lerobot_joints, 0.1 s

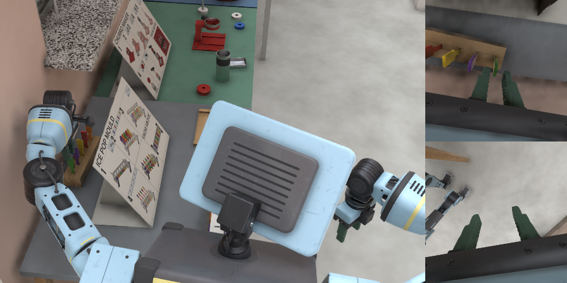R joints -36 120 83 123 106 -95 11, 416 -269 193, 0 -1 -100, 79 -62 1, 54. L joints 133 54 -106 44 -81 91 -100, 584 596 134, 0 1 -100, -100 -3 0, 22. Torso joints 344. Base. Camera -515 -68 1316, 72 13 -68, 20 -98 2
{"right_j1.pos": -35.6, "right_j2.pos": 119.6, "right_j3.pos": 83.1, "right_j4.pos": 123.4, "right_j5.pos": 106.3, "right_j6.pos": -94.9, "right_j7.pos": 11.0, "right_grip.pos": 49, "left_j1.pos": 133.5, "left_j2.pos": 54.2, "left_j3.pos": -106.1, "left_j4.pos": 43.7, "left_j5.pos": -81.1, "left_j6.pos": 90.9, "left_j7.pos": -99.9, "left_grip.pos": 20, "t1.pos": 344.4, "forward.pos": 0.0, "left.pos": 0.0, "turn_left.pos": 0.0}

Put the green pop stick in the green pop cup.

{"right_j1.pos": -35.6, "right_j2.pos": 119.6, "right_j3.pos": 83.1, "right_j4.pos": 123.4, "right_j5.pos": 106.3, "right_j6.pos": -94.9, "right_j7.pos": 11.0, "right_grip.pos": 49, "left_j1.pos": 131.1, "left_j2.pos": 54.6, "left_j3.pos": -105.9, "left_j4.pos": 44.0, "left_j5.pos": -80.9, "left_j6.pos": 88.7, "left_j7.pos": -99.8, "left_grip.pos": 20, "t1.pos": 344.4, "forward.pos": 0.1, "left.pos": 0.2, "turn_left.pos": 0.0}
